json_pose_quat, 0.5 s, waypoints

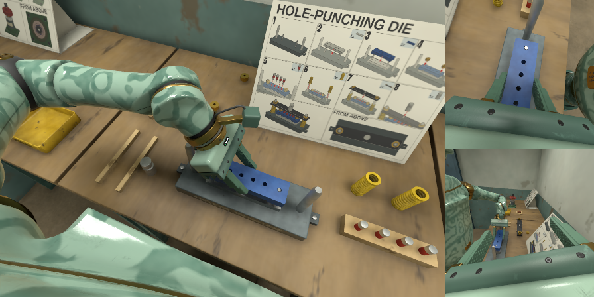R 453 -259 1231, 2 100 -9, 95 1 30, 110. L 336 56 938, 0 -59 -81, -100 -1 0, 48. Base. Camera 144 27 1331, 51 21 -84, 38 -92 0
{"right": {"position": [0.453, -0.259, 1.231], "rotation": [0.393, -0.442, -0.593, -0.546], "gripper": 0.110}, "left": {"position": [0.336, 0.056, 0.938], "rotation": [0.221, 0.674, -0.669, 0.220], "gripper": 0.048}, "base": [0.000, 0.000, 0.000]}

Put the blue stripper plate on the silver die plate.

{"left": {"position": [0.336, 0.058, 0.943], "rotation": [0.231, 0.670, -0.666, 0.234], "gripper": 0.034}}
